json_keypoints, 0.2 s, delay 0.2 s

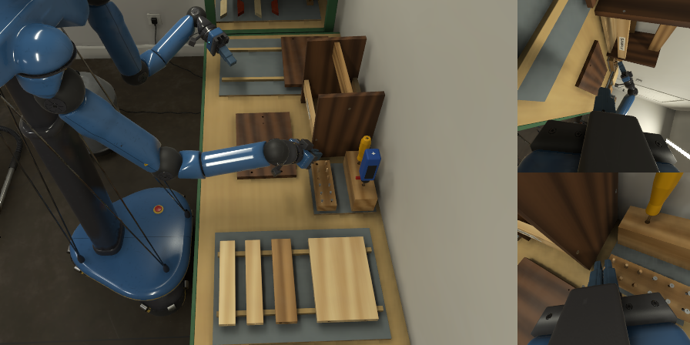R 736 -83 91, 62 45 -64, 59 -81 1, 6. L 459 319 144, 58 -74 -34, 21 -27 94, 0. Base. Camera 526 -1026 1278, 1 59 -80, 100 -2 0
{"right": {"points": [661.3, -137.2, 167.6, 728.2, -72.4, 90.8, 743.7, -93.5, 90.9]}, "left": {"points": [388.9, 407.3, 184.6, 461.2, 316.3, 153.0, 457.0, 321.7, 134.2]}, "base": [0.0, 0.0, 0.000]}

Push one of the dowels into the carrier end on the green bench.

{"right": {"points": [591.1, -144.7, 160.9, 660.7, -81.2, 86.0, 672.7, -97.2, 86.3]}, "left": {"points": [388.6, 407.2, 184.8, 460.8, 316.2, 153.2, 456.7, 321.6, 134.4]}, "base": [0.2, 0.0, 0.000]}
